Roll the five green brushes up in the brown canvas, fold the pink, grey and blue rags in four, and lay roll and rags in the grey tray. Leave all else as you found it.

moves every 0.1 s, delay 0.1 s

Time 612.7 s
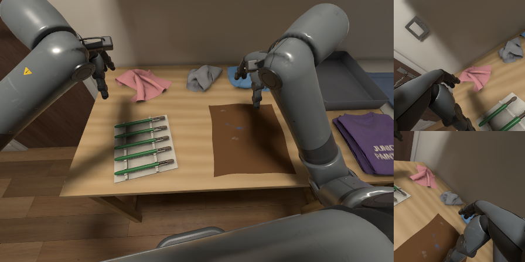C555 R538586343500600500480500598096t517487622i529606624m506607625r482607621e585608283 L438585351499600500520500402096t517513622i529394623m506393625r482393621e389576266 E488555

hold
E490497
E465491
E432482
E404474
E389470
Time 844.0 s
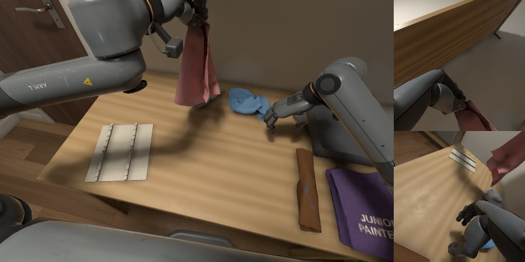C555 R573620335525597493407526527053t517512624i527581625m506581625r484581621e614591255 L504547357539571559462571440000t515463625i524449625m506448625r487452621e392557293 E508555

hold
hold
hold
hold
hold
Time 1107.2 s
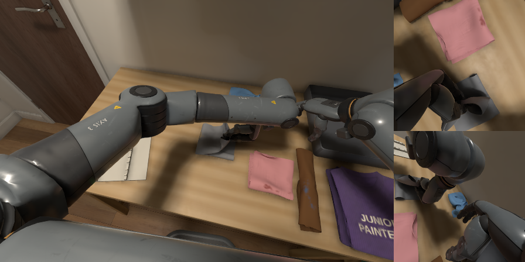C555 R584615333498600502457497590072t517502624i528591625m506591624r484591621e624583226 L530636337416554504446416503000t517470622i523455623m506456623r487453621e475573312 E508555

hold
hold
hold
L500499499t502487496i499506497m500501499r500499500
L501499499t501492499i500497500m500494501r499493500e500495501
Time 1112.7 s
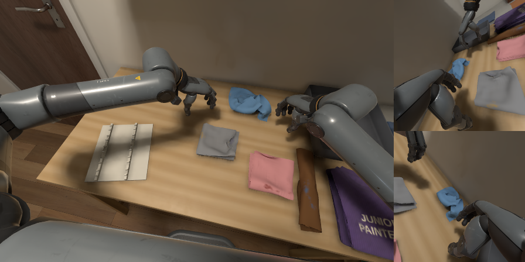C555 R577623346499600502490498599053t517513624i527582625m506581625r484581621e616594240 L507620352502600501409502458071t517497623i528410625m506409625r483409621e404569302 E508555

R491510514500510500500t500509499i500496499m500499499 L520512480500506500500
R492509511500509500500t500501500i500499500m500499500 L515512485499505500500
R493509509500509500500t500498500 L512511488499504499500
R494509509500509500500 L512511488500504499500e506505502
R494509509500508500500 L512511488500504500500
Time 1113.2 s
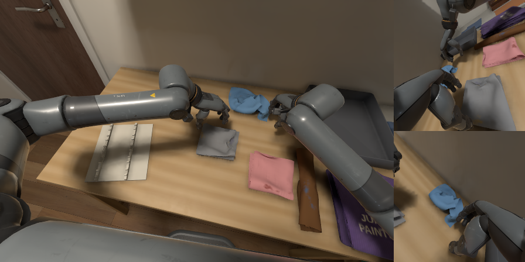C555 R573628353500600502509498600049t517515623i527580625m506580624r484580621e610600248 L516627343502600500405502467072t517498623i528409625m506409625r483409621e409573304 E508555

R493510509500508500500 L512511488500504500500
R494509509500508500500 L512511488500504500500
R494509509500508500500 L511511489500503500500
R496510506 L508510492500502500500
R498510502500501500500 L503509497
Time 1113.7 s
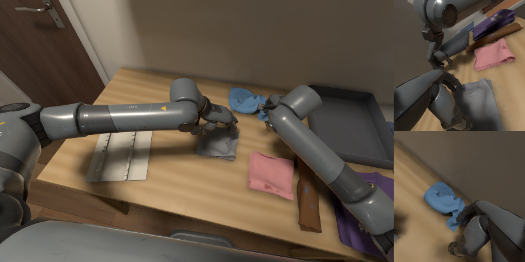C555 R569634358500600502522499598050t517514623i527580625m506580624r484580621e604603253 L522633337502600500404502473072t517498623i528409625m506409625r483409621e413578305 E508555

R500510501499500500500 L501509499
R500511501 L500509499
R500511501 L500509499
R500510501499500500500 L500508499
R500506500
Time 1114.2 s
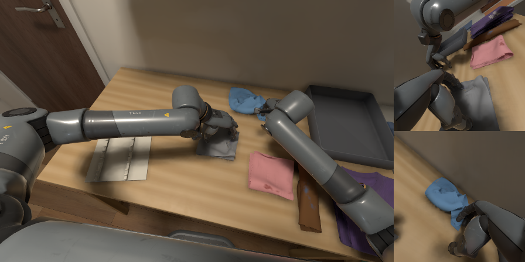C555 R570639358500600500522500597050t517514623i527580625m506580624r484580621e603604253 L522638337502600500404502474072t517498623i528409625m506409625r483409621e414580304 E508555

R500502500 L501501500
hold
Ri500499499 L500500500
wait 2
R500501500 L500501500
R500502500 L500502500
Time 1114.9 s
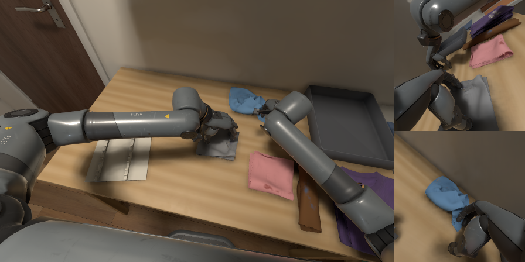C555 R570640358500600500522500597049t517514623i527579624m506580624r484580621e603604253 L522639337502600500404502474072t517498623i528409625m506409625r483409621e414580304 E508555

hold
Ri500501501
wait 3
R500502500 L500501500
L500502500
R500502500 L500502500
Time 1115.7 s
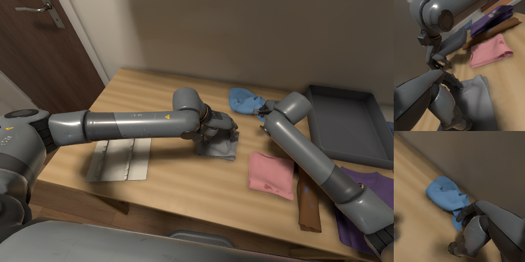C555 R570641358500600500522500597050t517514623i527580625m506580624r484580621e602605253 L522639337502600500404502474072t517498623i528409625m506409625r483409621e414581304 E508555

hold
Ri500499500
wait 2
L500501500
R500502499 L500502500
Ri500500499 L500502500
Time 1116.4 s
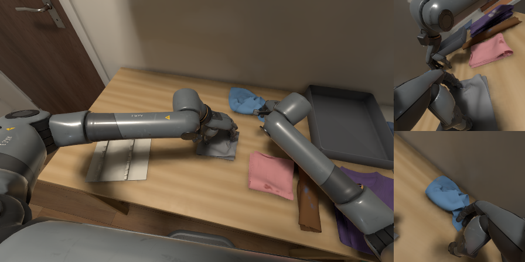C555 R570641359500600500522500597049t517514623i527580625m506580624r484580621e602605253 L522640337502600500404502474072t517498623i528409625m506409625r483409621e414581304 E508555

hold
R500502500
Ri500499500
hold
L500502500
L500503500
Ri500499501
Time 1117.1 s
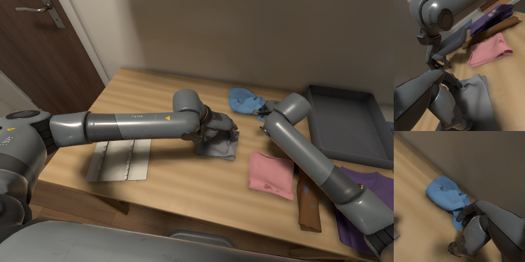C555 R570641359500600500522500597050t517514623i527580624m506580624r484580621e602605253 L522641337502600500404502474072t517498623i528409625m506409625r483409621e414582303 E508555

Rm500501501
hold
hold
L500501500
L500502500
Rm500500499
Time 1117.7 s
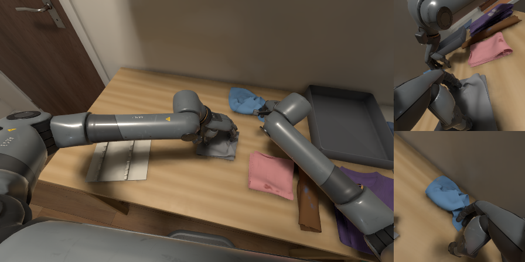C555 R570641359500600500522500597050t517514623i527580625m506580625r484580621e602605253 L522641337502600500404502474072t517498623i528409625m506409625r483409621e414582303 E508555

hold
hold
L500502501
L500503501
L500502500
hold
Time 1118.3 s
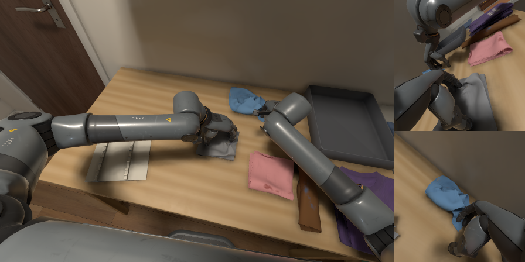C555 R570641359500600500522500597050t517514623i527580625m506580624r484580621e602605253 L522642337502600500404502474072t517498623i528409625m506409625r483409621e414582303 E508555

Ri500499499
hold
hold
L500502500
L500503500m500500499
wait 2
Ri500499501 Lt500499500
Rm500500501 L499502499
R500502499 L498502495m500500501
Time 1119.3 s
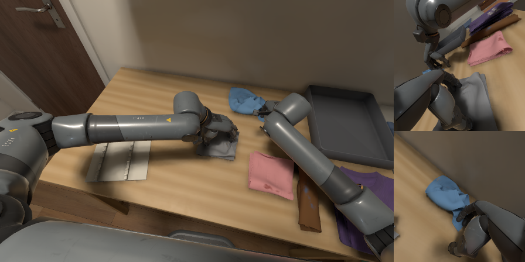C555 R569641359500600500522500597050t517514623i527580625m506580624r484580621e602605253 L522642337502600500404502474073t517498623i528409625m506409624r483409621e414582303 E508555

R500503497 L498502491t501499501
R499503495 L497502487
R498503494i500499500 L497503485
R499503494m500500499 L497503484
R499503494 L496503484i500501500r500503500
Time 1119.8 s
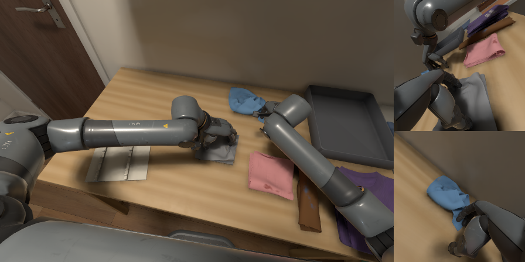C555 R569641357500600501522499597050t517514623i527581625m506580625r484580621e603605251 L521642331502600500404502474072t516497624i528409625m506409625r483409621e412583301 E508555

R499503495i500498500 L496503484t501495500i500504500m500502500r500505500
R498503495 L497503484t501491500i500506500m500503499
R498503494i500497500 L497503484r500503500
R499503494e503499496 L497503484t502495500i500503500m500503500r500504500
R499503494e504498496 L497503483i500503500m500504500r500505500
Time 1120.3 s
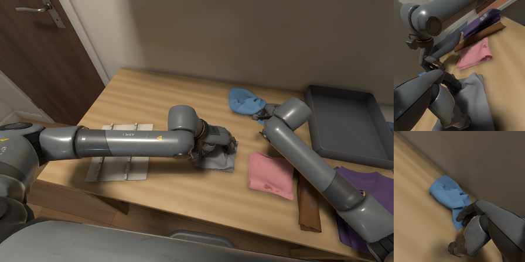C555 R568641354500600501522499597050t517514623i527581625m506580624r484580621e603605249 L519642323502600500403502474061t515490624i527414625m506411624r484414621e408585297 E508555

R498503494 L497503484r501506500
R498503494i500497499 L496503484i500502500m500503500
R499503494i500496499 L496503484i500502500m500503500r500504500
R499503494 L497503484
R499503494 L497503484r500503500
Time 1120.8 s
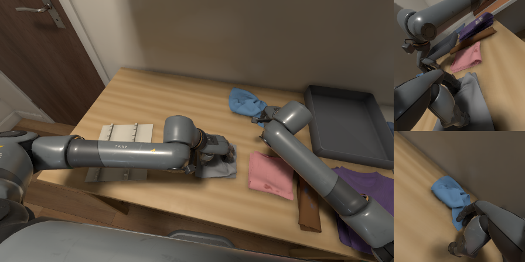C555 R567641351500600501522499597049t517514623i527579624m506580624r484580621e604605247 L518642314502600500403502474055t515488624i527418625m506416624r485421621e405587293 E508555

R499503494 L496503484i500501500m500501500
R498502494i500498501m500500501 L496503483m500501500
R498502493 L497503484r500501500
R498503494i500499501 L497503484i500501500m500501500
R499503494 L496503484
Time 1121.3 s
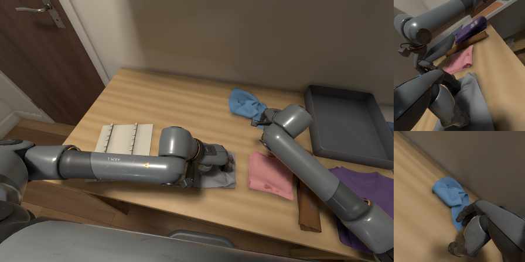C555 R566641348500600501522499597050t517514623i527579625m506580625r484580621e604606245 L516642306502600500403502474054t515488624i527419625m506417624r485424621e403589289 E508555

R499503494i500498500 L496503484
R498503494m500499500 L497503484m500501500r500501500
R498503494 L497503484t502500500
R498503494i500498499 L497503484
R499503495 L497503486
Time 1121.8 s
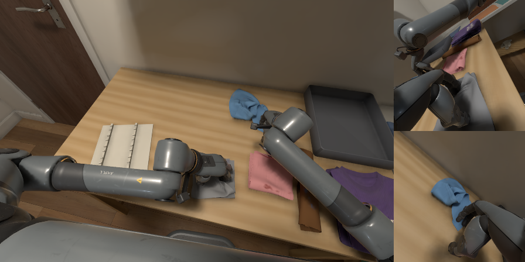C555 R566641346500600501522499597050t517514623i527580625m506580625r484580621e605606243 L514642298502600500403502474052t515488624i527419625m506418624r485425621e401591284 E508555

Li500501500m500501500r500501500
R500503498
hold
Lt501500500i500501500m500501500
hold
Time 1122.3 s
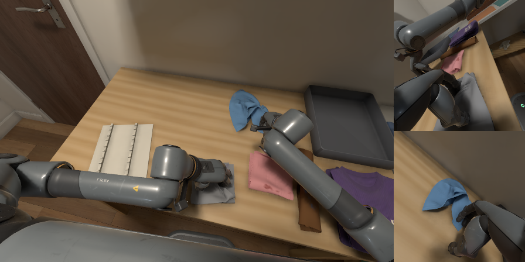C555 R565641345500600501522499597049t517514623i527579624m506580625r484580621e605606242 L514642295502600500403502474051t515487623i527420625m506419624r485425621e400591283 E508555

L499502499t501498500i500502500m500502500
R500501499i500499501 L499499499t502492500i500505500m500503500r500501500
R500500499 L500495500t502485499i499509499m500505500e498496502
R500499500 L501493500t502481497i499511498m500507499r500502500e499496504
R500498500i500499500m500500499 L501492500t501484497i499510498m500508499r500504500e500502498
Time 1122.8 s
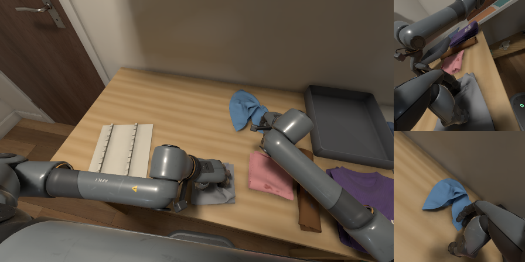C555 R565641344500600500522500597049t517514623i527579625m506580625r484580621e605606242 L514641295502600500404502474035t517477623i526427624m506423624r485426621e400590284 E508555

R500497500 L502491499t501488497i499508499m500508499r501506500e505524478
R500496500 L501491500501500499500t501492498i499507499m500506499r501506500e513546452
R500496501i500501499 L497490504501499500500t500494499i500506500m500505500r501506500e529562425
R500496502501500500500i500501500m500500501 L493490508500498501500t499513504i500494502m500499502r500499500e542556422
R501497502 L493492508m500498502e537534446
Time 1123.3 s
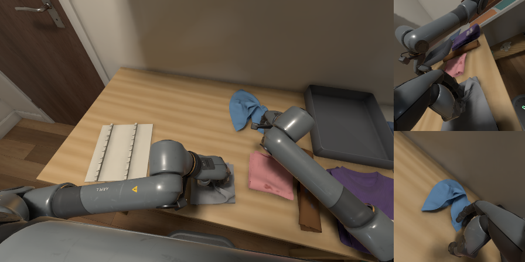C555 R565639345500600500522500597049t517514623i526579625m506580624r484580621e605606243 L514635296503600500404503473008t518461620i525439623m506433623r486434621e411613256 E508555

Le518513478
L499500502
hold
hold
R500497501 L496491506500499500500e526512479
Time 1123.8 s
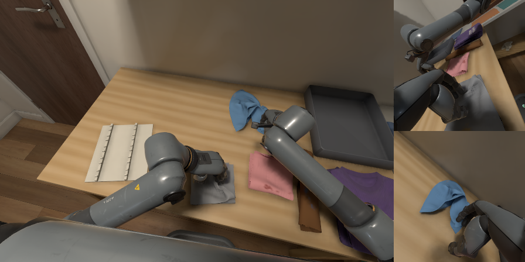C555 R566639345500600500522500597049t517514623i527580625m506580625r484580621e605606243 L512634297502600500404502473028t517475624i526431625m506431625r485431621e416616250 E508555

R501496503501500500500 L491484512500498500500e553521461
R501495504 L489482514500498500500e561517465
R501495504501500499500 L489481514500498500500e557510478
R500495504 L488481515500497501500e549505491
R500496504 L488482516500497501500e537502502
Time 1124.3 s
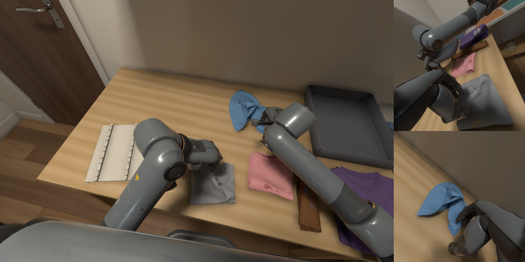C555 R566636347500600502522498597049t517514623i527580625m506580625r484580621e605605245 L507625304503600500405503469028t517476624i526431625m506431625r485431621e444624236 E508555

R500496503501501500500 L485485520500497500500e512502517
R500498503 L481489526500496500500e487502529
R500499504500500500500 L479490530500495500500e475500534
R500499504 L479490530500495500500e473496533
R500499503 L479490529501496500500e472494531
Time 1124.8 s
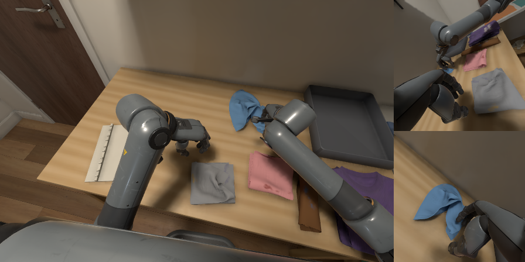C555 R566635349501600503523497597049t517514623i527580625m506580625r484580621e605605246 L498618317503600500408503462028t517476624i526431625m506431625r485431621e440623251 E508555

R501499503 L480490529501496500500e479494527
R501499503 L479490529500495500500
R500499503 L480490527500495500500
L489494516
L497498505
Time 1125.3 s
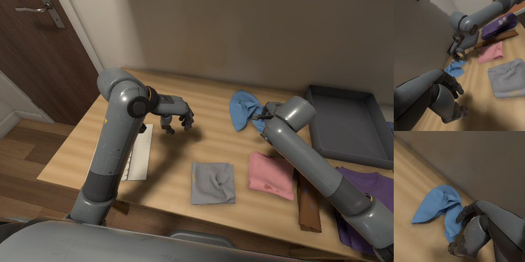C555 R566634351500600502523497597049t517514623i527580625m506580625r484580621e604605247 L487613333503600501411503455028t517476624i526431625m506431625r485431621e434621262 E508555

hold
L500500499
R501499500500500501500t500503500i500497500m500497500r500497500 L502501500500499500500t500502500i500498500m500498500r500498500
R504493499501500506500t500505500i500495500m500495500r501491500 L509502503500495500500t500506500i501494500m500494500r499494500
R507486497503500512500i499494500m500495500r500495500 L517503507500491500500
